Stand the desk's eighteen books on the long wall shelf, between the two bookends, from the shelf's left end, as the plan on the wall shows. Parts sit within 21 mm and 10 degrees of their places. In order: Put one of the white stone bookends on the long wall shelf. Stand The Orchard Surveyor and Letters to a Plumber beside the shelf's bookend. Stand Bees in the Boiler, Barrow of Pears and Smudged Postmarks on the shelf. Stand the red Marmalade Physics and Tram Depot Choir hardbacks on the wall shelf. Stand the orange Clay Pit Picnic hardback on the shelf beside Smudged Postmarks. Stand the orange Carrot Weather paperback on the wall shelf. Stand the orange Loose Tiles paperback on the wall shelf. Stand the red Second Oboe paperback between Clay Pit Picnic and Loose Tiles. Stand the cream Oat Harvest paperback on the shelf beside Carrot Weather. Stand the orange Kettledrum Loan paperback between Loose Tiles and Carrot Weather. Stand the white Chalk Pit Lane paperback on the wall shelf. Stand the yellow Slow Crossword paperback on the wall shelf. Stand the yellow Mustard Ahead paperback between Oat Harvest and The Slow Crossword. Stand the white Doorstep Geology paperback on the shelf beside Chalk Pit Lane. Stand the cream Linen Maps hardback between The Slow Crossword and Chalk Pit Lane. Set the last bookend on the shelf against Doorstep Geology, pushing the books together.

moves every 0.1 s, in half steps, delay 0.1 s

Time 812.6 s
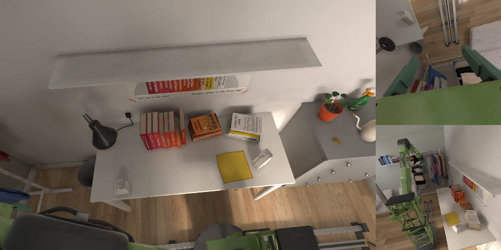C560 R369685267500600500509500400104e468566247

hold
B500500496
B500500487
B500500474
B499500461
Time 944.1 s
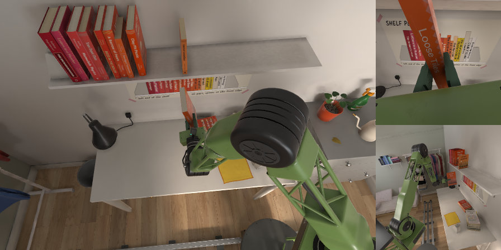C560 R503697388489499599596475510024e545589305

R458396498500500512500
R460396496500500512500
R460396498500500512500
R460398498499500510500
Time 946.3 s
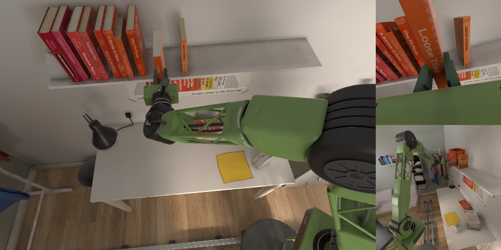C560 R477636397492500600600500508024e567569289

R493508594
R491506594
R491506590
R493512578
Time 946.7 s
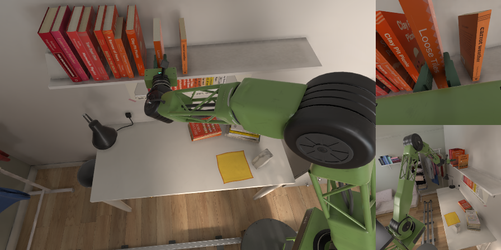C560 R476638418492500600600500508024e563575300

R496520560
R495524536
R498526514
R500516502
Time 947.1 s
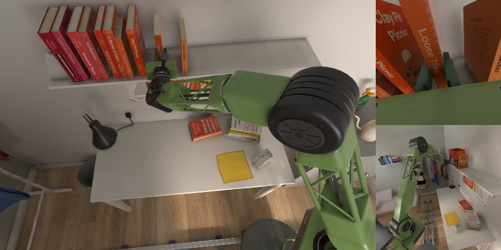C560 R475643429491500600600500509024e560580309

hold
hold
R500504500500500500510
R500504500500500500508
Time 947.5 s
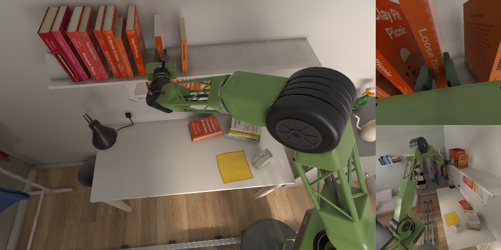C560 R475643429491500600600500509024e560581310

R500502500
R500498500
R500496500
R499498496
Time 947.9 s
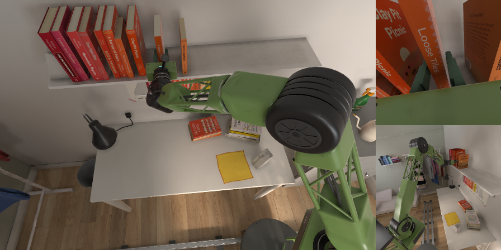C560 R475643429491500600600500509032e559581310

R501498476
R505498452
R508498428
R510504417
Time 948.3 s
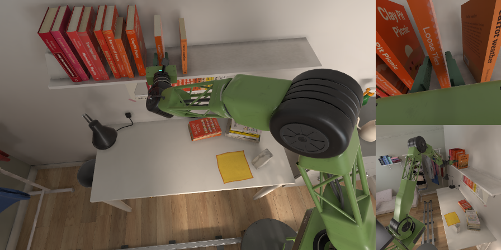C560 R475643422491500600600500509032e560579307

R509514424498500498500
R512528443499500496500
R518554470499498490500
R525576491499496482513
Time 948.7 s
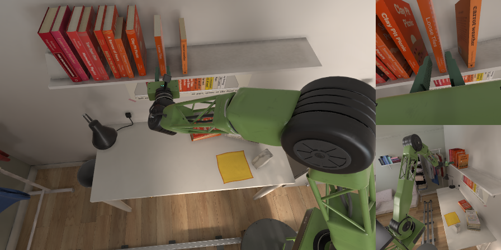C560 R478648407490500600600498510032e562575298

R531590506499494478500
R537598509499494476500
R537600509497494475500
R537602509497492475500
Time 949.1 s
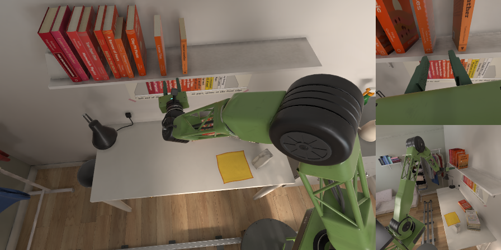C560 R485668408486503599597481514045e559578303

R537600509498492473500
R537602509498494473500
R537602509497494475500
R537602509497492475500
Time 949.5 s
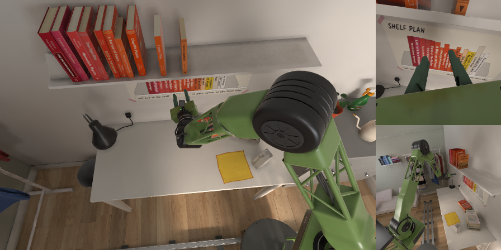C560 R493690410482508598591463520045e555585312

R537600509500492474500
R537602509500494474500
R535602509497494475500
R537602507497492475500
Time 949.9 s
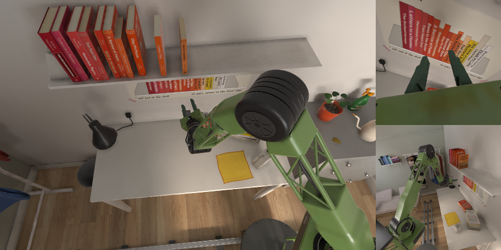C560 R501712411478513597580446525045e549595323

R539602508497492475500
R539602510498494473500
R539600510498494473500
R537602507499492476500
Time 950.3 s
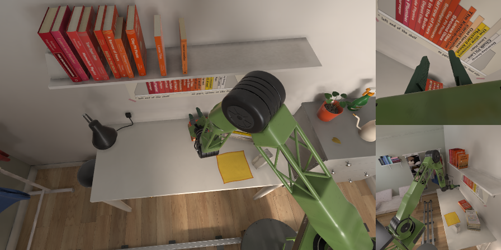C560 R510734413476519595567432530045e545608335

R537602509499492476500
R537602509497492475500
R539600508497494475500
R539602508498494473500
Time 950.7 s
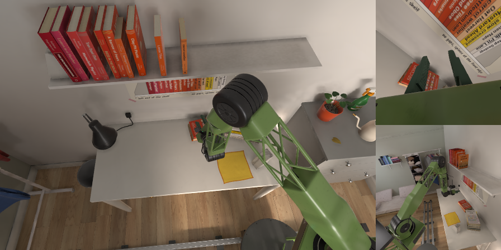C560 R518757415475525594551421535045e541624348

R539604508498492473500
R539602508499492476500
R537596507499494476500
R533590507499494478500
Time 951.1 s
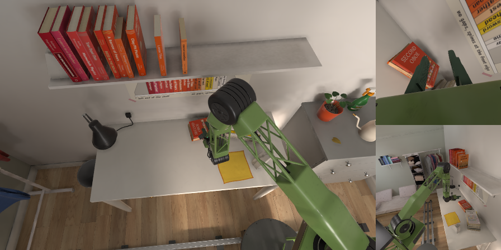C560 R527779417475530592533413537045e539642360

R529570506498494484500
R520548505498496488500
R508522501
hold
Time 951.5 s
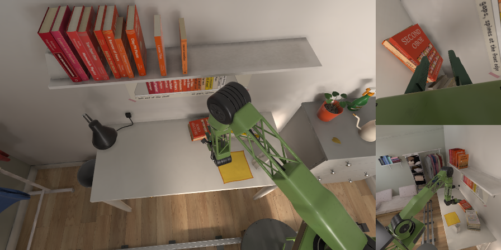C560 R532793418476534591521411539045e540655368

hold
hold
hold
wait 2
R497510520503498492500
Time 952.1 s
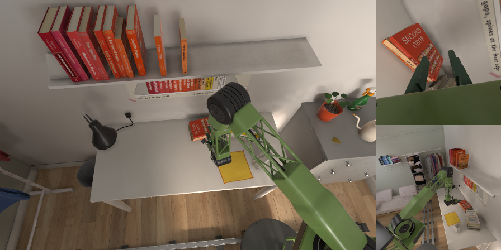C560 R532793418476534591521411540045e540656369

R494520544504494484500
R488532569505492478500
R485538581508490475500
R485546581508488473500
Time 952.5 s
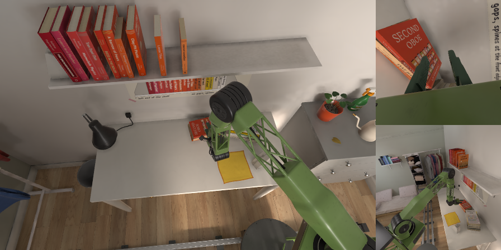C560 R530798429476534591508407537045e542660373

R488546571506490475500
R491540547504494484500
R495536520501496492500
R501522490
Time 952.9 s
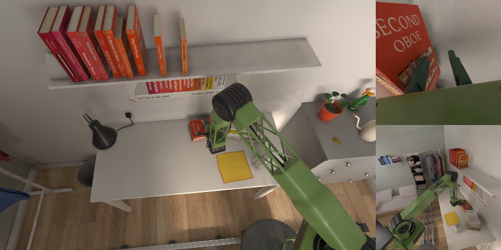C560 R528808442476534591492406533044e546669380

R508510471
R512510457
R513510451498500500500
R512510457
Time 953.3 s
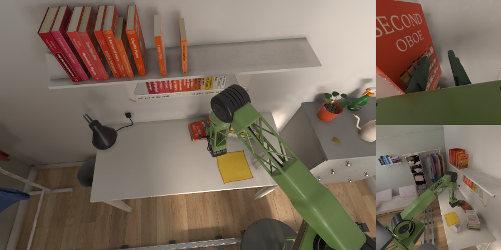C560 R530808436476533591491406532043e545671379

R509508465
R508494473
R505482477
R508480471500500500500
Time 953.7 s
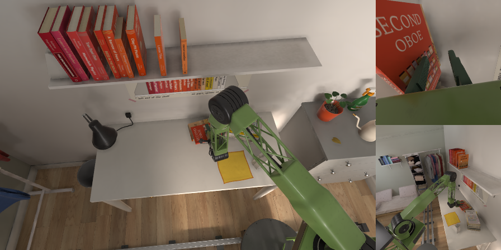C560 R531807429476534591491406532045e543671377

R512486457506500501500
R517498438510500503500
R521502424512500504500
R521502422512500504500
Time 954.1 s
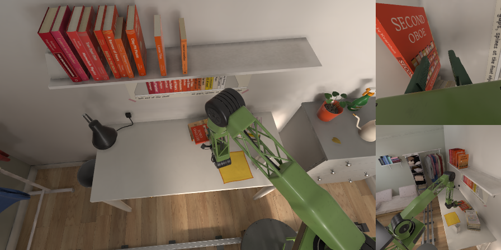C560 R534805418475529592492404528045e539671374

R521502426512500504500
R516502444510500503500
R509502463506502501500
R506500483504502501500
